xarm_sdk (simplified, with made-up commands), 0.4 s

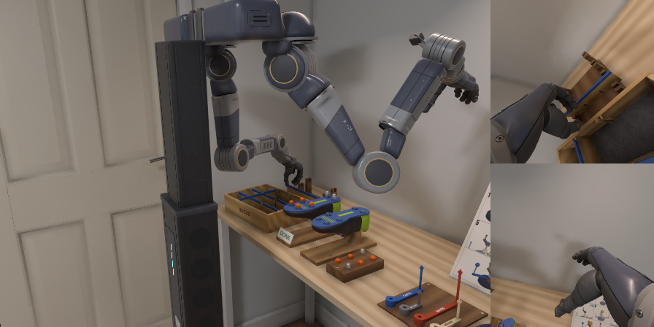R 522 -266 513, 23 54 -81, 97 -7 23, 96, tips 15 -12 123, 21 106 124, 4 106 125, -13 107 122, -28 104 102. L 463 406 115, -2 31 -95, -99 -10 -2, 22, tips 15 -28 124, 24 -65 125, 7 -65 125, -10 -40 66, -21 -39 60. Base. Camera -432 -1042 664, 41 87 -26, 90 -44 -4
right.set_servo_cartesian([522.2, -266.0, 513.5, 164.1, -32.5, 94.7])
right.set_gripper_position(850)
right.move_thumb(14.9, -12.0, 123.1)
right.move_index(21.1, 105.6, 124.2)
right.move_middle(3.9, 106.3, 125.3)
right.move_ring(-12.6, 106.7, 121.6)
right.move_little(-28.1, 104.4, 102.2)
left.set_servo_cartesian([462.5, 406.5, 114.9, -179.1, 18.1, -83.8])
left.set_gripper_position(195)
left.move_thumb(15.0, -28.4, 124.4)
left.move_index(23.9, -65.4, 125.2)
left.move_middle(6.7, -65.4, 124.8)
left.move_ring(-10.0, -40.3, 65.8)
left.move_little(-21.4, -38.8, 59.7)
base.move(0.0, 0.0, 0.0)

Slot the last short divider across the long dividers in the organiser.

right.set_servo_cartesian([520.9, -266.2, 513.9, 163.9, -32.5, 94.8])
left.set_servo_cartesian([512.4, 395.5, 99.9, -180.1, 20.0, -86.2])
left.set_gripper_position(198)
left.move_thumb(15.1, -28.2, 124.4)
left.move_index(23.9, -65.7, 125.2)
left.move_middle(6.7, -65.5, 124.8)
left.move_ring(-10.0, -40.4, 65.5)
left.move_little(-21.2, -38.6, 59.7)
